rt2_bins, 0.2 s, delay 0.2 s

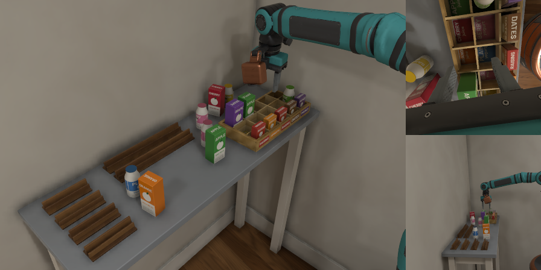R 728 -6 133, 3 -5 -100, -92 -40 -1, 58. Camera -96 701 685, 71 -40 -58, -49 -87 0

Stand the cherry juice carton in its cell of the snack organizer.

0 151 155 132 121 126 140 120
